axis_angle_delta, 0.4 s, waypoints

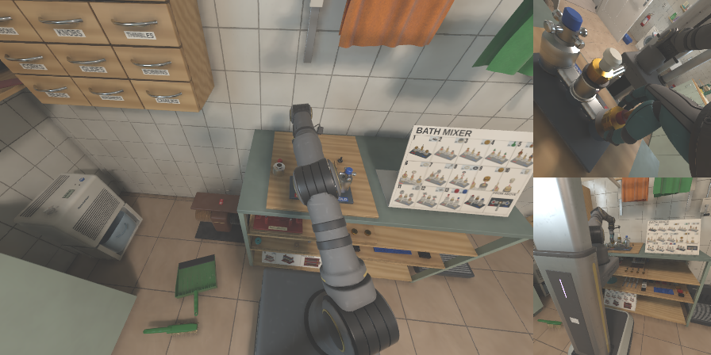R 488 70 856, 0 -1 -100, -98 -21 1, 47, tips 13 9 105, 18 69 105, 3 69 106. Base. Camera 16 166 1405, 63 6 -77, 9 -100 0

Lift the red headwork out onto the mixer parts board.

rotation: 0.94 0.28 0.17 0.4; gripper: 4.4; thumb: 0.0 0.3 0.0; index: 0.0 -0.3 0.0; middle: 0.1 -0.3 0.0
base: 0.0 0.0 0.1
